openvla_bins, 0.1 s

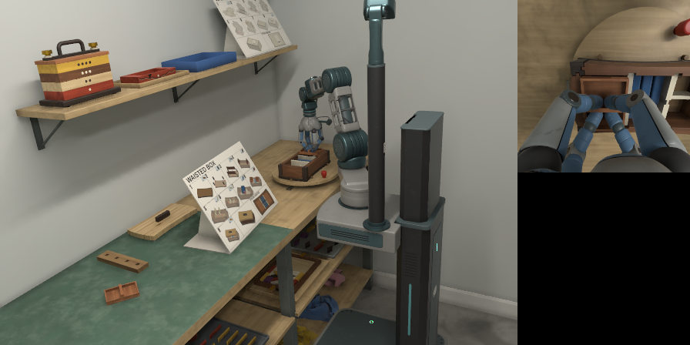R 249 -114 2246, 9 93 36, -97 17 -20, 12, tips 0 -15 157, 15 0 157, 0 16 156, -15 0 157. Base. Camera 817, -9 -93 -35

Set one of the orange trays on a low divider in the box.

128 130 129 128 128 128 0 128 128 128 128 128 128 128 128 128 128 128 128 128 128 128
